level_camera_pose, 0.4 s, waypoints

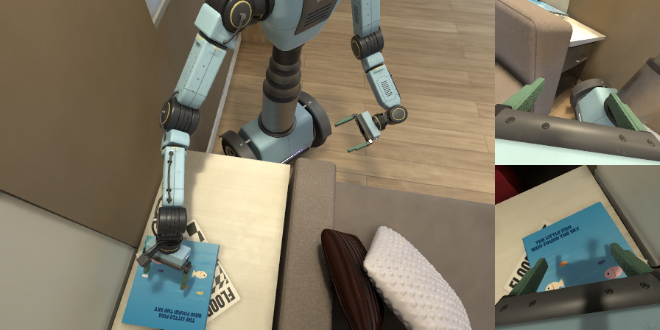R -255 838 54, -23 77 -59, -93 -1 36, 110. L 374 928 582, -92 29 -28, -32 -11 94, 110. Camera 1505, -2 90 44, 100 2 0
R436709264477577441407499536110 L594732395408529472468489594110

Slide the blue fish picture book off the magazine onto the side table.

R436726259477577440407500536110
